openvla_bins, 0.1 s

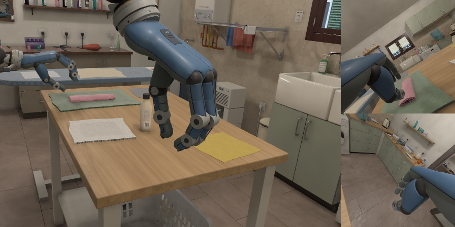R 17 35 617, -7 95 32, 88 21 -43, 29, tips 27 47 198, 37 102 200, 7 102 200, -22 102 194. L -495 -153 1446, 51 67 54, -71 68 -17, 45, tips 27 -39 198, 37 -110 200, 7 -110 199, -22 -110 193. Camera 448, 7 -95 -31

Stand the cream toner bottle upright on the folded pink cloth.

128 128 127 128 128 128 48 128 128 128 128 128 128 128 128 128 128 128 128 140 124 116 118 123 125 74 128 128 128 128 128 128 128 128 128 128 128 128
